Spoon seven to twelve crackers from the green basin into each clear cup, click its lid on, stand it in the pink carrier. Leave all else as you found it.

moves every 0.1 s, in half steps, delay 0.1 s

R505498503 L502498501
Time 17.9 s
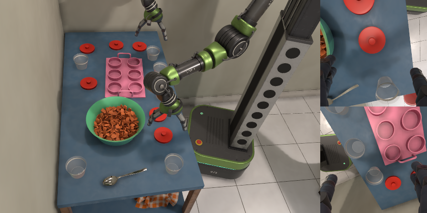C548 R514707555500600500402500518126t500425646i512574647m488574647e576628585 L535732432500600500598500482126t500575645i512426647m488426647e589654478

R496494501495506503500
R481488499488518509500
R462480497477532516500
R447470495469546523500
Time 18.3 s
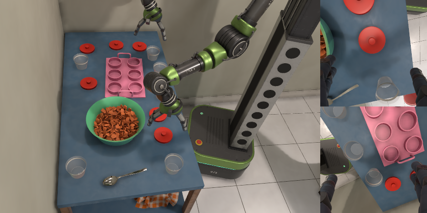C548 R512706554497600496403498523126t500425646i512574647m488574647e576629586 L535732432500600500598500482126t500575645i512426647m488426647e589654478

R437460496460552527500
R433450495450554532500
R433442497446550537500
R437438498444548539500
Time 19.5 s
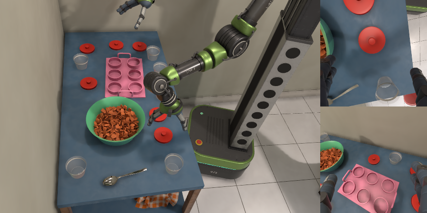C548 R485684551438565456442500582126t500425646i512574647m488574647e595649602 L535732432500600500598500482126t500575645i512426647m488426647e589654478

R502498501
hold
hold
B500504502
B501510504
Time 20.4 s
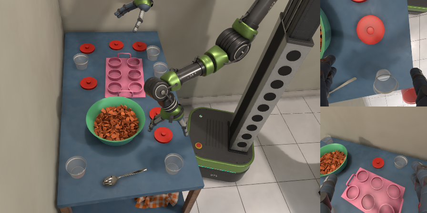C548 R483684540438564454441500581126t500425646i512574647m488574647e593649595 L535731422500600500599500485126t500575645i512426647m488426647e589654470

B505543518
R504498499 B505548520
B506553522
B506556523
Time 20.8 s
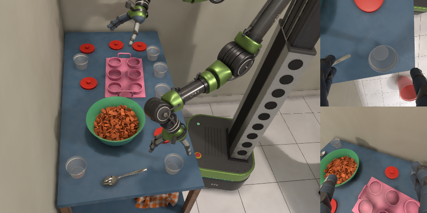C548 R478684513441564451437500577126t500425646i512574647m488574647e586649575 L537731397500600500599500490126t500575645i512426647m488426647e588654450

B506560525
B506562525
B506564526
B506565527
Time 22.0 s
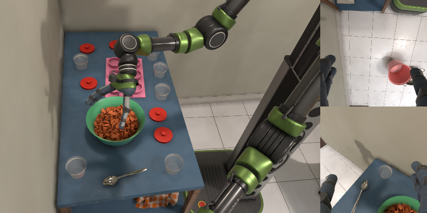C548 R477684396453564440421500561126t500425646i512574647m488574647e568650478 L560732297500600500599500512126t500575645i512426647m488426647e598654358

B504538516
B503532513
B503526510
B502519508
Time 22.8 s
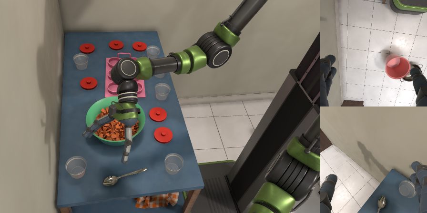C548 R480684371456564437418500558126t500425646i512574647m488574647e567650457 L568732276500600500599500517126t500575645i512426647m488426647e603654339

R503500503 L503500503 B500500500
R502508499e497506497 L502510499e497506495
R503522497e497520497 L501522498e497520495
R502536499e498536499 L502536499e498536499
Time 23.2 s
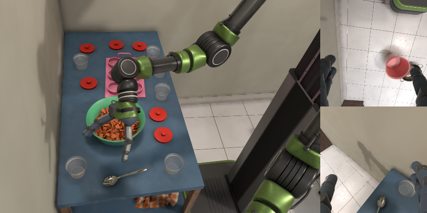C548 R480685372456564437418500558126t500425646i512574647m488574647e567650457 L568732277500600500599500517126t500575645i512426647m488426647e603654339

R502548501e498546499 L501546502e498546499
R501558504e498550499 L501556504e497550497
R502562506e498552499 L501562504e495550495
R501558504e498552499 L503558503e495550495
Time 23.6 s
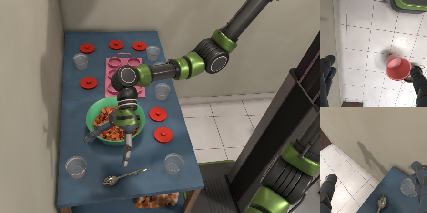C548 R480693371456564437418500557126t500425646i512574647m488574647e567657457 L567741276500600500599500517126t500575645i512426647m488426647e603661338

R502554501e498550499 L502554501e497550497
R502552501e498550499 L502552501e497550497
R502550501e498550499 L502548501e498550499
R503550503e498550499 L501550502e498550499
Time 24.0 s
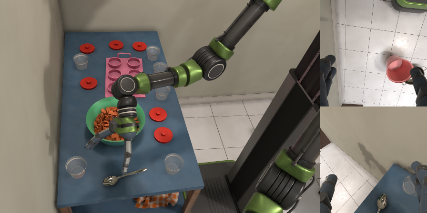C548 R480703371456564437418500557126t500425646i512574647m488574647e567666457 L568751276500600500599500517126t500575645i512426647m488426647e603670338

R501548504e498550499 L501546502e498552499
R501550504e498552499 L501550504e498552499
R501550502e496552499 L502550501e498552499
R502552501e498552499 L503552503e498552499
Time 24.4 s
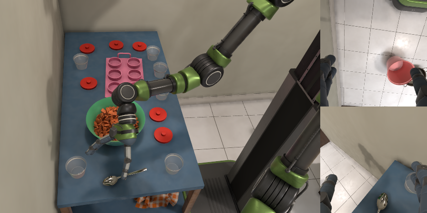C548 R480712372456564437418500558126t500425646i512574647m488574647e567675457 L567760276500600500599500517126t500575645i512426647m488426647e603679338

R502550501e498552499 L502550501e497552497
R502552501e498552499 L501552502e497552497
R502552501e498552499 L501552502e497552497
R503552503e498552499 L501552502e497552497
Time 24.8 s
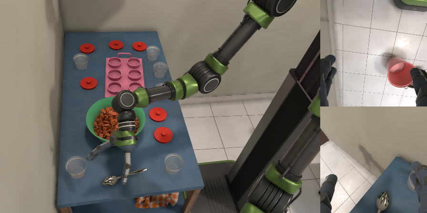C548 R480721371456564437418500557126t500425646i512574647m488574647e567684457 L568769276500600500599500517126t500575645i512426647m488426647e603688338

R503552503e498552499 L501550502e498552499
R501550504e498552499 L502548501e498552499
R501542502e496550499 L502542501e500554500
R501530502e496544499 L502530501e501546502
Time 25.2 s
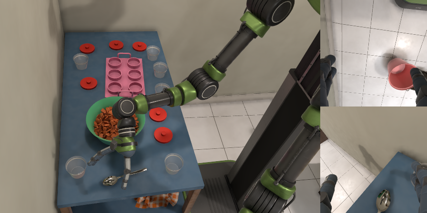C548 R480730372456564437418500557126t500425646i512574647m488574647e567693457 L567778276500600500599500517126t500575645i512426647m488426647e603697338

R502516501 L502516501
hold
hold
L501500504
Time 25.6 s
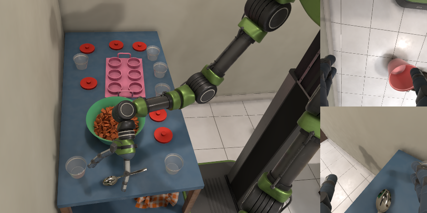C548 R480733372456564437418500557126t500425646i512574647m488574647e567699457 L568781276500600500599500517126t500575645i512426647m488426647e603703338

hold
hold
hold
hold
hold
L502498501
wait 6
R509506510508506490500t500506500i500494500m500494500 Lt500493500i500507500m500507500
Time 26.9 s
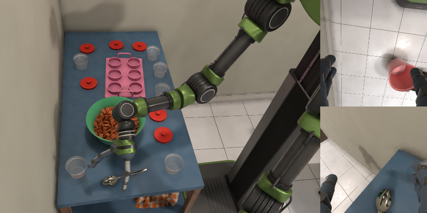C548 R480733372456564437418500557126t500425646i512574647m488574647e567699457 L568781277500600500599500517126t500575645i512426647m488426647e603703339

R519516518515512479500t500512500i500488500m500488500 Lt500488500i500512500m500512500
R532528529526522466500 Lt500488500i500512500m500512500
R543536536533528458500t500511499i500490499m500490499 Lt500489500i500511500m500511500
R548540543539536453500t500511500i500489500m500489500 Lt500489500i500511500m500511500
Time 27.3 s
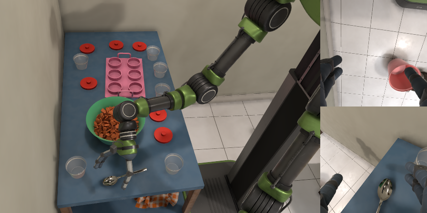C548 R483737375460575448423504564109t500436646i512562647m488562647e567699457 L568781277500600500599500517109t500563646i512438647m488438647e603703339

R549544547541540450500t500511500i500489500m500489500 Lt500489500i500511500m500511500
R549542545542544454500t500512500i500488500m500488500 Lt500489500i500511500m500511500
R546540544541544458500t500511499i500489499m500489499 Lt500489500i500511500m500511500
R540532535533538467500t500511494i500488494m500488494 Lt500489500i500511500m500511500
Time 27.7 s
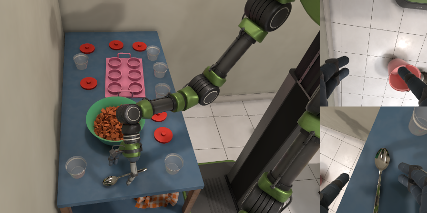C548 R491745383475594476442505581083t500449646i512549647m488549647e569699456 L568781277500600500599500517083t500551646i512450647m488450647e603703338

R530526527525528475500t500512489i500488489m500488489 Lt500489500i500511500m500511500
R519514516515518486500t500513485i500487485m500487485 Lt500489500i500512500m500512500
R508506508t500512489i500489489m500489489 Lt500488500i500512500m500512500
Rt500511494i500490494m500490494 Lt500488500i500512500m500512500
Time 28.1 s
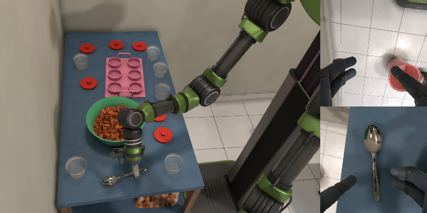C548 R496749387485599493456500590051t500465634i512533634m488533634e569699454 L568781277500600500599500517058t500538646i512463647m488463647e603703338

Rt500510498i500490498m500490498 Lt500488500i500512500m500512500
Rt500506499i500494499m500494499 Lt500491498i500507499m500507499
Rt500506499i500494499m500494499 Lt500496500i500503500m500503500
Rt500501499i500499499m500499499 Lt500493498i500506499m500506499
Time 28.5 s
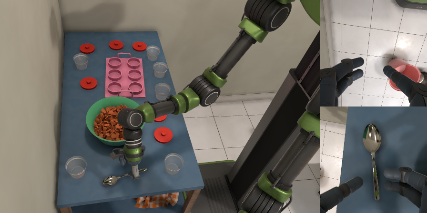C548 R496749387486599493457500590031t500475630i512523631m488523631e569699454 L568781277500600500599500517033t500525645i512475647m488475647e603703338

Rt500506498i500496499m500496499 Lt500485495i500512497m500512497
R503498503t500503500i500497500m500497500 L502496501t500497499i500503499m500503499
Rt500505498i500497499m500497499 Lt500504502i500498501m500498501
Rt500500501i500499501m500499501 Lt500509503
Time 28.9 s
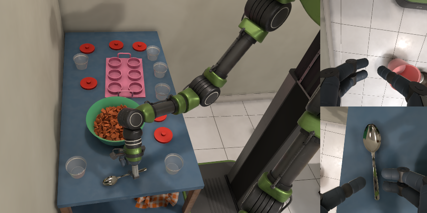C548 R496749387486599493457500590023t500480629i512520630m488520630e569699454 L568781276500600500599500517017t500516643i512482645m488482645e603703339

Rt500504498i500497499m500497499
Rt500499501i500500501m500500501
Rt500499501 Li500499500m500499500
hold
R499508502
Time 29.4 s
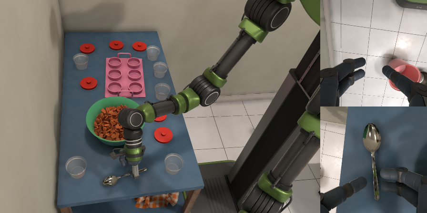C548 R496749387486599493457500590021t500481629i512519630m488519630e570699454 L568781276500600500599500517030t500524645i512477647m488477647e603703339

R494530502
R492552502
R490564501
R490560503
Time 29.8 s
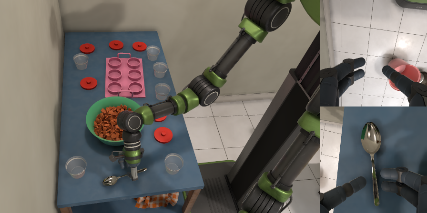C548 R495755387486599493456500590022t500480629i512519631m488519631e569699454 L568781276500600500599500517030t500524645i512477647m488477647e603703339

R492548502
R496530501
hold
hold
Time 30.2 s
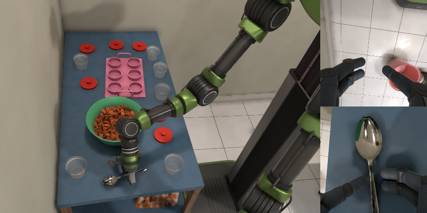C548 R494763387486599493457500590022t500480629i512519631m488519631e567697453 L568781276500600500599500517030t500524645i512477647m488477647e603703339

R502500501
Rt500505500i500495500m500495500
hold
Rt500505500i500495500m500495500
Rt500505500i500495500m500495500
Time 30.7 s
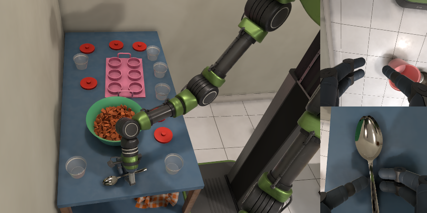C548 R494763387486599493457500590014t500484629i512515631m488515631e567697453 L568781276500600500599500517030t500524645i512477647m488477647e603703339

Rt500505500i500495500m500495500
Rt500505500i500495500m500495500
Rt500505500i500495500m500495500
Rt500501500i500495500m500499500
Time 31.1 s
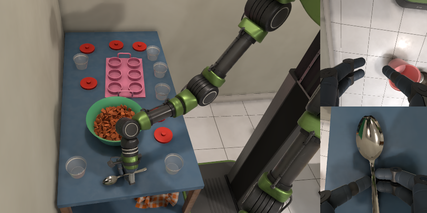C548 R494763387486599493457500590005t500489630i512511631m488511631e567697453 L568781276500600500599500517030t500524645i512477647m488477647e603703339

Rt500504497i500497498m500497498
Rt500511492i500492495m500492495
Rt500517486i500488491m500487491
Rt500518486i500487491m500486491
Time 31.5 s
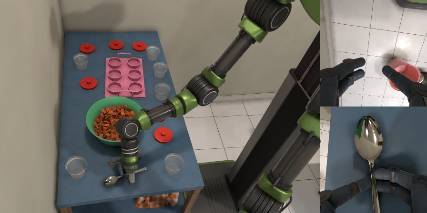C548 R494763387486599493457500590001t500490628i512509630m488510630e567697453 L568781276500600500599500517030t500524645i512477647m488477647e603703339

Ri500486491m500485491
Rt500515489
Rt500515490
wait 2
R501490502 L485498512486504504500
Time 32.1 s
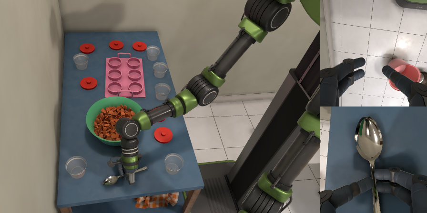C548 R494763387486599493457500590000t500492627i512509630m488510630e567697453 L568781276500600500599500517030t500524645i512477647m488477647e603703339

R501480502 L465498526472508505500
R501464502 L438496547453510510500
R501448502500504500500 L418488567438510516500
R487426499498518501500 L405474587429508522500
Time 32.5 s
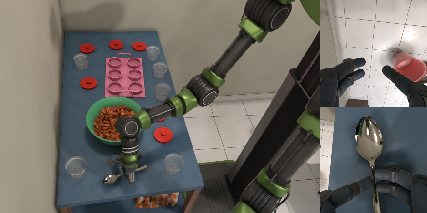C548 R494760387486599493457500590000t500492627i512509630m488510630e567698453 L561781280497599483599505512030t500524645i512477647m488477647e605706345

R471410493497536503500 L401460602427504529500
R449404486491556506500 L402448614430500535500
R435406482487570507500 L406440622436496541500
R427410480480578509500 L411434626442492546500
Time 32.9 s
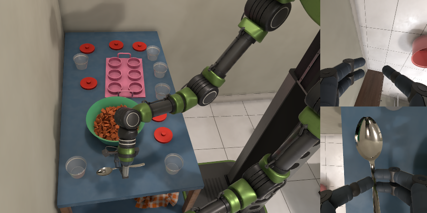C548 R488745386482598494477502597000t500492627i512509630m488510630e567697453 L543774296482581445597524504030t500524645i512477647m488477647e612711362

R423410481473580509500 L415430627447492551500
R423412481468576510500t500515491i500485490m500485491 L418428629454490555500
R425414480466570511500 L420426628460492560500
R438428485468556510500 L422426630465492565500
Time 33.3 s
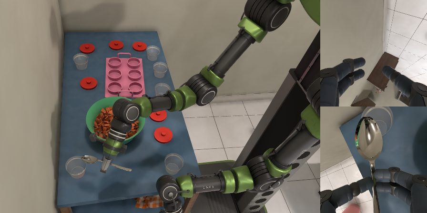C548 R475731382474596489522516596000t500492627i512509630m488509630e565695451 L528762317466553422586551497030t500524645i512477647m488477647e617712370

R453444487473542509500 L425428631471494570500
R474466494483526506500 L428430635475494573500
L430432636482496573500
L432434637486498572500
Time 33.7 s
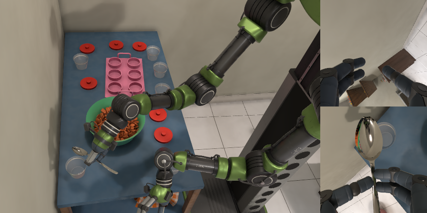C548 R467722379467593483543531585000t500492628i512509630m488509630e563694450 L514749338455522413560579489030t500524645i512477647m488477647e614712374

L433434639492502572500
L433434639496504571500
L434434637502506570500
L436436628504506563500
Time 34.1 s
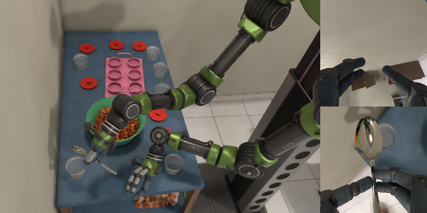C548 R466722379467593483544531584000t500492628i512509630m488509630e564694450 L502737362451497413523596483030t500524645i512477647m488477647e606710381

L443440614508508554500
L453452591507506542500
L467464564506506530500
L481478538505504517500
